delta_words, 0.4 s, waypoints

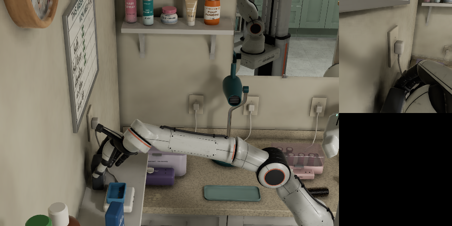R -229 1020 1436, -54 84 1, 3 0 100, 68, tips 22 23 176, 30 111 178, 6 112 178, -17 107 173, -39 110 155. Camera 1099, 0 49 87, 100 -1 0

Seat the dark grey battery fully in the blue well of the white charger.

R up 19 near 1 close 18t502526495i500484498m500490498r500497500l500497500
